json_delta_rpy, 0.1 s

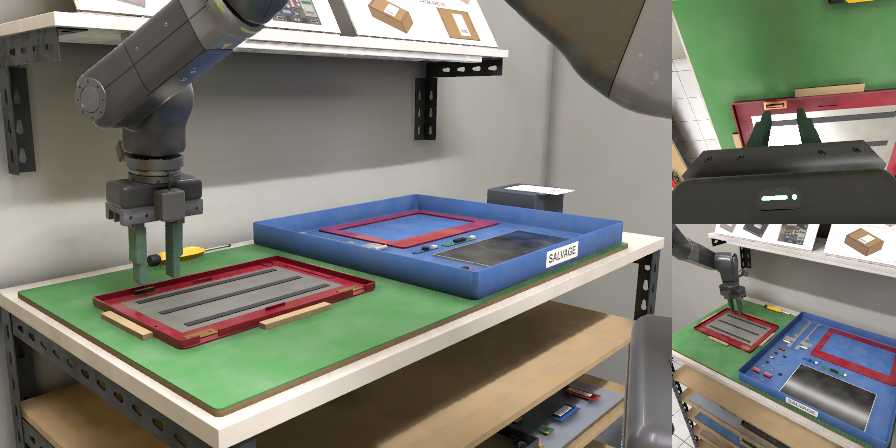R 734 -101 842, 8 -4 -100, -35 -94 1, 36. Base. Camera 179 532 1064, 42 -89 -20, -91 -42 0

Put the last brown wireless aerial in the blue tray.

{"arm": {"position": {"x": 3.2, "y": 2.6, "z": -1.2}}}
